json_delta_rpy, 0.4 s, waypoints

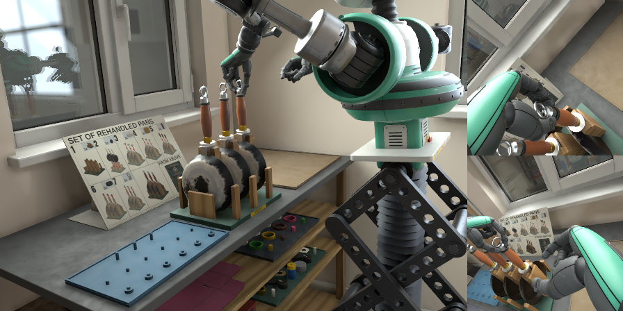R 390 -182 383, 1 88 -47, 100 -2 0, 21, tips 14 22 125, 15 72 126, 6 43 74, -10 40 66, -22 39 59. L 468 11 359, 1 -1 -100, -96 29 -1, 13, tips 15 -30 124, 25 -58 126, 6 -59 125, -10 -40 59, -21 -39 53. Base. Camera -274 1145 490, 55 -80 -25, -83 -56 -6

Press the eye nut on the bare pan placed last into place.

{"right": {"position": {"x": -0.3, "y": -0.3, "z": 0.2}, "thumb": {"thumb_x": 0.2, "thumb_y": 0.2, "thumb_z": 0.0}, "index": {"index_x": -0.1, "index_y": -0.2, "index_z": 0.0}, "middle": {"middle_x": -0.1, "middle_y": 0.1, "middle_z": 0.2}, "ring": {"ring_x": -0.1, "ring_y": -0.3, "ring_z": -0.2}, "little": {"little_x": 0.1, "little_y": 0.8, "little_z": -0.2}}, "left": {"position": {"x": 1.1, "y": -11.2, "z": 0.7}, "grip": 0.00, "thumb": {"thumb_x": 1.2, "thumb_y": -14.0, "thumb_z": -4.4}, "index": {"index_x": -2.8, "index_y": 8.8, "index_z": -2.9}, "middle": {"middle_x": 0.4, "middle_y": 5.8, "middle_z": -2.8}, "ring": {"ring_x": 0.0, "ring_y": -1.0, "ring_z": -2.0}, "little": {"little_x": 0.0, "little_y": -1.0, "little_z": -2.0}}, "base": {"forward": 0.0, "left": -0.1, "turn_left": 0.0}}
